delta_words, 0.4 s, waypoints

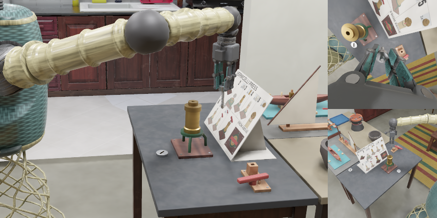R 223 491 1626, 0 100 0, 79 0 -61, 28. Camera 791, 1 34 94, 100 -2 0

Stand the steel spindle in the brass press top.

R left 64 up 9 away 58 ccw 16 close 28
